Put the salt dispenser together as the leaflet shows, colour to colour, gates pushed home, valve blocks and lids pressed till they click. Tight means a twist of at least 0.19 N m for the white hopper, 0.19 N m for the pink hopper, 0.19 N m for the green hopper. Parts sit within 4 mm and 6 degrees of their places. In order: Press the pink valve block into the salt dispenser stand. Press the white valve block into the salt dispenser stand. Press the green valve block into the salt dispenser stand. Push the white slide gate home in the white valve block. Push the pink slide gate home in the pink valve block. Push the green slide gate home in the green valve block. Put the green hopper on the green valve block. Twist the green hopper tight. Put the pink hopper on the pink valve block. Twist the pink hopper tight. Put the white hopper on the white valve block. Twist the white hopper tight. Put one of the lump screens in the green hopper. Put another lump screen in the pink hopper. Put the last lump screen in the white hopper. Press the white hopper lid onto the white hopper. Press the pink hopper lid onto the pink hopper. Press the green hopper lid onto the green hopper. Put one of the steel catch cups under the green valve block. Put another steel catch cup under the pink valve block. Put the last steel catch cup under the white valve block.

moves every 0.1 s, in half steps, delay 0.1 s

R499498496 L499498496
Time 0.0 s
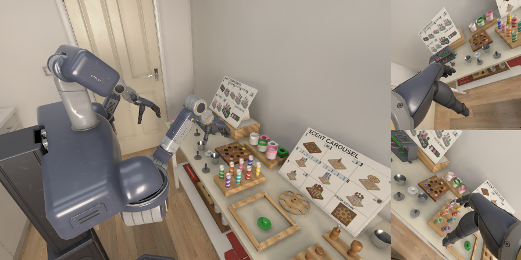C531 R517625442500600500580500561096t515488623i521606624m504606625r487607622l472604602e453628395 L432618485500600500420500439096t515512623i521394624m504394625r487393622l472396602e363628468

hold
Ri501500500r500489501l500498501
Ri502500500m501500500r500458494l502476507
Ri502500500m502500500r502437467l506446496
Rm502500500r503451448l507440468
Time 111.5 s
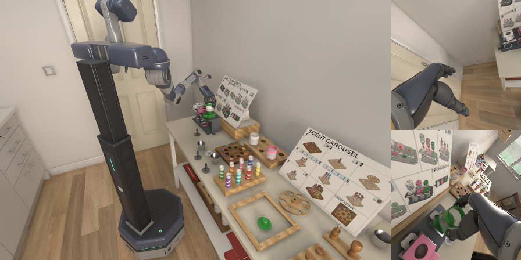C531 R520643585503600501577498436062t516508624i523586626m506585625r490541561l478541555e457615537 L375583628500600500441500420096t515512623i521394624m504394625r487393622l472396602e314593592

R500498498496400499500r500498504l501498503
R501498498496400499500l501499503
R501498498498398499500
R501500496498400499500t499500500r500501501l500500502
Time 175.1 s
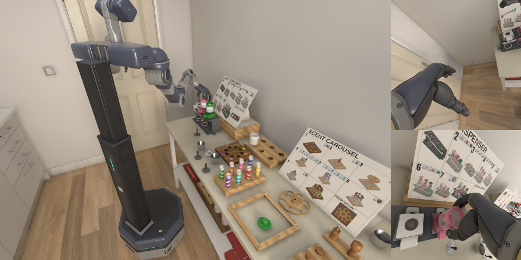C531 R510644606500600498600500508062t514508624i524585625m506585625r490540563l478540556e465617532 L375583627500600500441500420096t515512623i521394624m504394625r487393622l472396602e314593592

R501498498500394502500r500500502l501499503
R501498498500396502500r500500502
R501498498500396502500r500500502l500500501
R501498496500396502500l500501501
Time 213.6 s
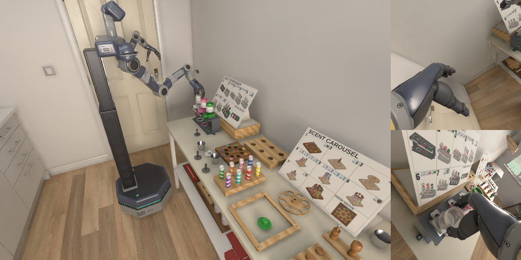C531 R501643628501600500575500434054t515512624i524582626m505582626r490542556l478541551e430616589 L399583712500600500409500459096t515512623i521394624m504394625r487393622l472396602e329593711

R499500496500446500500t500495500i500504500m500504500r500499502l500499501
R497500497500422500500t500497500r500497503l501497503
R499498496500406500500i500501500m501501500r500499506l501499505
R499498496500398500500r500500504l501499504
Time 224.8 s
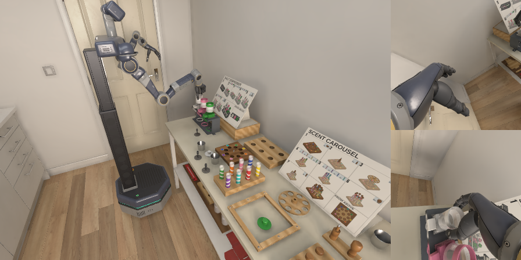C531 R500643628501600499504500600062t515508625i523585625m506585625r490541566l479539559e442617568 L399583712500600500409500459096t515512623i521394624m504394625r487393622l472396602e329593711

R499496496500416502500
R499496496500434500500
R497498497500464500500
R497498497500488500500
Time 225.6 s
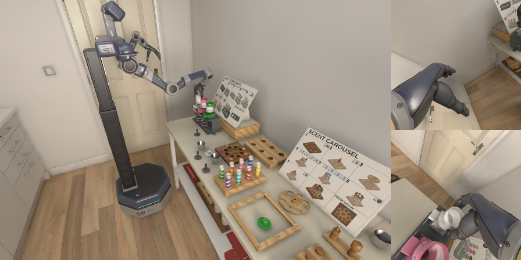C531 R500643628501600500447501585062t515508625i523585625m506585625r490540566l479539560e452606571 L399583712500600500409500459096t515512623i521394624m504394625r487393622l472396602e329593711

R499498496500508500500t500504500i500495500m500495500
R499498496502508500500t500504500i500495500m501495500
R500498498502510500500t500499500i500495500m501500500
R500498498500516500500t500505500i500498500m500498500
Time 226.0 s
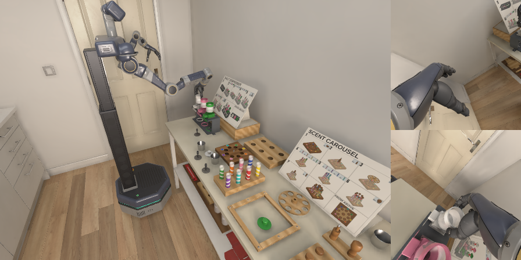C531 R501643628501600501453500588054t515511625i524580625m506580625r490540566l479539560e451607570 L399583712500600500409500459096t515512623i521394624m504394625r487393622l472396602e329593711

R499500496500534500500t501516498i499495499m499493498r500500497l500501498
R499500496500556500500t502526496i499490498m499489497l501500497
R499500496500578500500t502526495i499488498m500488497r500500497l501500497
R498500499502594500500t502527495i499485498m500485497r500500497l501500497
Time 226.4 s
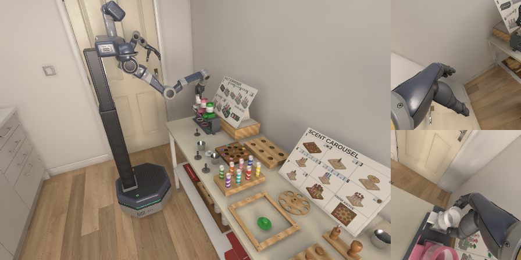C531 R501643628501600500484500599051t515514624i524579625m506580625r490540564l479539557e442616567 L399583712500600500409500459096t515512623i521394624m504394625r487393622l472396602e329593711

R498500499502602500500r500500497
R498500499502604500500r500500497l500500498
R498500499500604500500r500500497l500500498
R500500498500604502500
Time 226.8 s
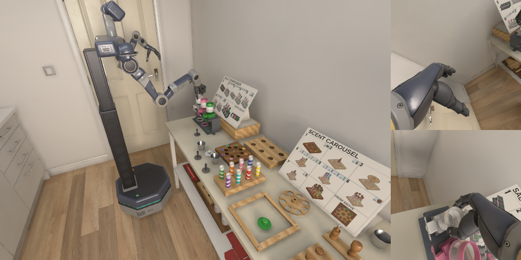C531 R501643628501600500558499581050t514514624i524578625m506579625r490540560l479539554e428626567 L399583712500600500409500459096t515512623i521394624m504394625r487393622l472396602e329593711

R498500499502604501500t504527495r500501498l500501498
R497500497500604500500
R497500497500604500500
R497500497500602500500r499501498l500501499
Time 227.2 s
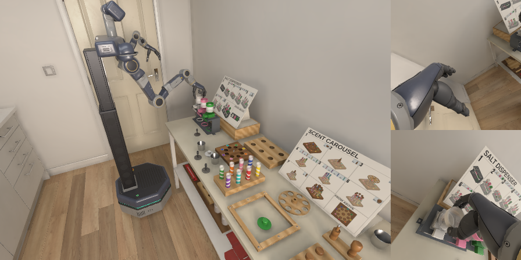C531 R501643628501600501599499516050t512514624i525578625m507580626r491541558l479540552e424625574 L399583712500600500409500459096t515512623i521394624m504394625r487393622l472396602e329593711

R499498496500588500500t508527495
R499498494500570500500t512526495i496487498m499484496l500501499
R497498495498542500500t519526496i495487498r500502499
Rt521526495
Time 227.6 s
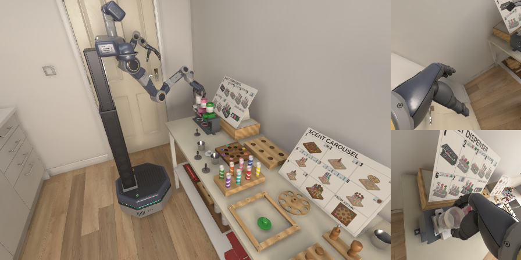C531 R501644628502600500591499459047t504515623i526577625m507578625r490542556l478541551e427621582 L399583712500600500409500459096t515512623i521394624m504394625r487393622l472396602e329593711

Rt522526495i496485497m499487496
Rt523526495
Rt515520497i497489498m499490497
Rt506507500i499496499m500497499
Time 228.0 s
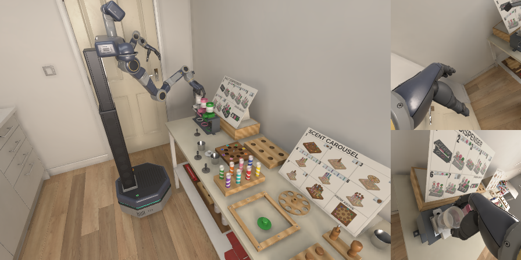C531 R501644628502600500591498458047t505515623i526578625m507578625r490543556l478541551e427620583 L399583712500600500409500459096t515512623i521394624m504394625r487393622l472396602e329593711

Rt500499500i500501500m500501500
Rt500498500i500502500m500502500
Rt501497500i500503500m500503500
Rt501496500i500504500m500503500
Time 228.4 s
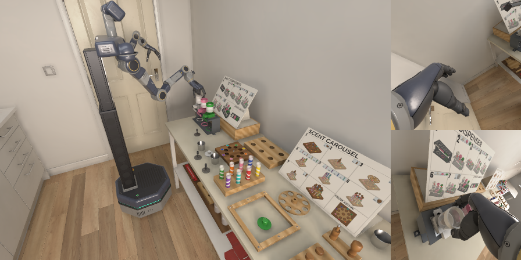C531 R501643628501600500590499457053t503513623i526581625m506581625r490543556l478541551e428620583 L399583712500600500409500459096t515512623i521394624m504394625r487393622l472396602e329593711

Rt506491501i499508500m500508500r500498504l500500503
Rt508494501i498506500m500508500r500499504l500499503
Rt508497501i498503500m500504500r500498507l501498506
Rt505500500r500499504l500499503
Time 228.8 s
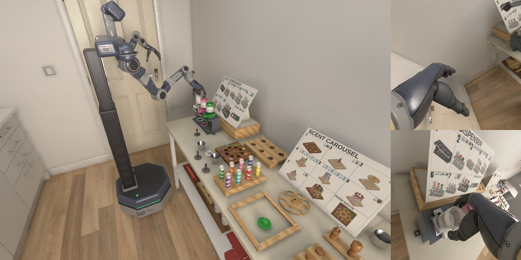C531 R501643628501600500590499456067t511506624i525588625m507589626r490541560l478540555e428620583 L399583712500600500409500459096t515512623i521394624m504394625r487393622l472396602e329593711

R499498496t503500500m500498500r500500503l500500503
R499494496502496500500t502500500r500500502l500500502
R499486496502490500500r500500502
R499478496500482500500r500500502
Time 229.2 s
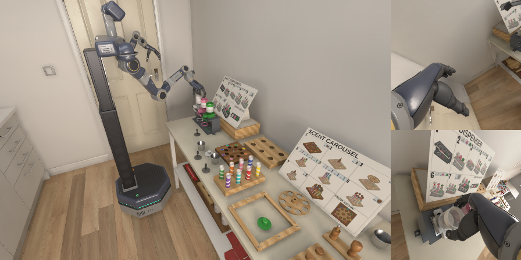C531 R501642628501600500591499460066t514506624i524588625m506587626r490541564l478540558e427620583 L399583712500600500409500459096t515512623i521394624m504394625r487393622l472396602e329593711

R497470497500476500500r500500502l501500501
R497466497500472500500
R500466498500472500500
R500472498500480500500
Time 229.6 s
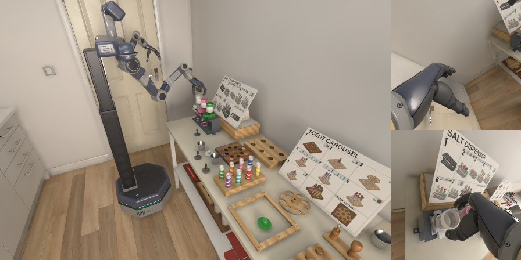C531 R501635628501600500598499479066t515506624i524588625m506587626r490541566l479540559e428621581 L399583712500600500409500459096t515512623i521394624m504394625r487393622l472396602e329593711

R500482498500488500500
R500492498500494500500
hold
hold
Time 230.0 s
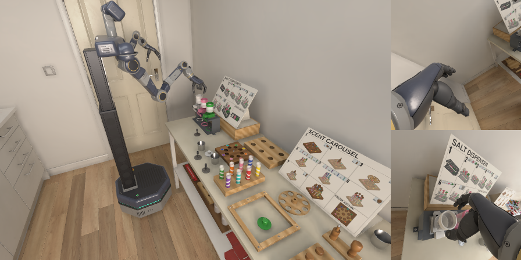C531 R501633628501600500599499484066t515506624i524588625m506587626r490541566l479540559e429621580 L399583712500600500409500459096t515512623i521394624m504394625r487393622l472396602e329593711

hold
Rt500498500i498503500m499495498
Rt500493501i496509501m499478490
Rt501486500i494514499m499464472
Rt501485499i494513498m500465460
Rt500490498i495508498m502481463
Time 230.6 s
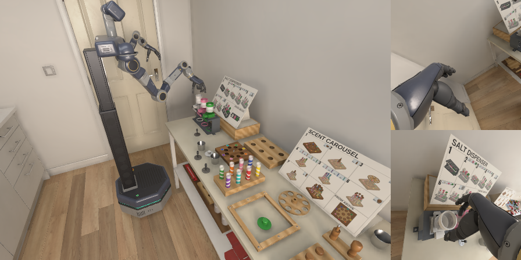C531 R501633628501600500599499484069t515492624i518602625m505550597r490541566l479540559e429621580 L399583712500600500409500459096t515512623i521394624m504394625r487393622l472396602e329593711

hold
hold
Rt500499500m500500497
R499498494t500508501i500496501
